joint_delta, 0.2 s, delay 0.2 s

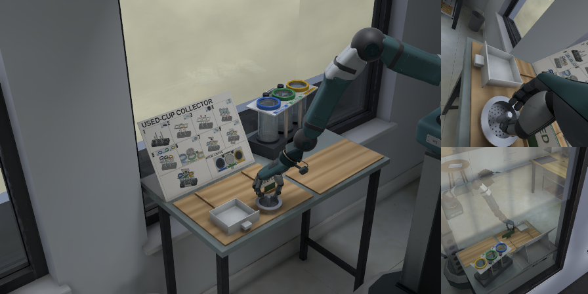R joints 46 58 100 -16 0, 475 -413 60, 0 0 -100, 69 -72 0, 30, tips 15 24 124, 21 70 125, 4 69 125. Torso joints 734. Base. Camera 1557 540 1077, -58 -64 -50, -73 68 -3

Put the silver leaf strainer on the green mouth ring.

R500515492492500498t500502500i500498500m500498500 B500500500
